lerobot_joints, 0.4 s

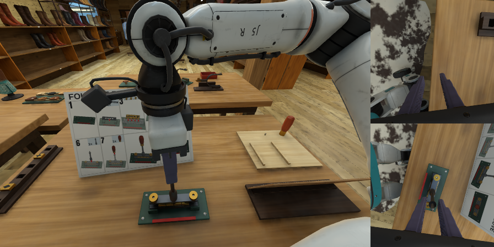R joints 123 30 -95 116 -59 88 6, 333 -80 177, 0 0 -100, 98 -20 0, 28. L joints 111 75 -97 127 102 -97 -45, 340 310 98, 0 0 -100, 99 -13 0, 38. Torso joints 239. Base. Head -24 36. Camera 150 -36 444, 74 -33 -59, -41 -91 0
{"right_j1.pos": 123.1, "right_j2.pos": 29.5, "right_j3.pos": -95.2, "right_j4.pos": 115.6, "right_j5.pos": -59.2, "right_j6.pos": 88.1, "right_j7.pos": 6.0, "right_grip.pos": 22, "left_j1.pos": 110.7, "left_j2.pos": 74.9, "left_j3.pos": -97.2, "left_j4.pos": 127.4, "left_j5.pos": 101.9, "left_j6.pos": -96.8, "left_j7.pos": -44.7, "left_grip.pos": 30, "t1.pos": 239.3, "forward.pos": 0.0, "left.pos": 0.0, "turn_left.pos": 0.0, "pan.pos": -24.0, "tilt.pos": 36.0}

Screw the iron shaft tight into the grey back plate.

{"right_j1.pos": 117.0, "right_j2.pos": 29.7, "right_j3.pos": -88.9, "right_j4.pos": 115.4, "right_j5.pos": -62.4, "right_j6.pos": 92.9, "right_j7.pos": -46.5, "right_grip.pos": 22, "left_j1.pos": 110.7, "left_j2.pos": 74.8, "left_j3.pos": -97.2, "left_j4.pos": 127.4, "left_j5.pos": 101.9, "left_j6.pos": -96.8, "left_j7.pos": -44.7, "left_grip.pos": 30, "t1.pos": 239.2, "forward.pos": 0.0, "left.pos": 0.0, "turn_left.pos": 0.0, "pan.pos": -23.8, "tilt.pos": 36.0}
